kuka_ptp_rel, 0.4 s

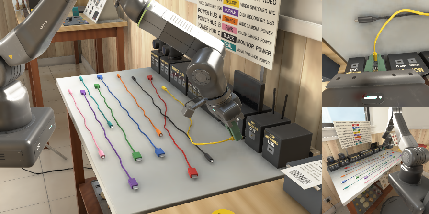R joints 10 55 64 22 39 -46, 739 -128 54, 42 17 -89, -37 93 0, 10. Torso joints 430. Camera 549 -1052 534, -1 92 -40, 100 1 0

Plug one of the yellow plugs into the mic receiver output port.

PTP_REL {A1 -0.13, A2 0.57, A3 -0.75, A4 -0.03, A5 0.50, A6 -0.73}
GRIP(0.4)
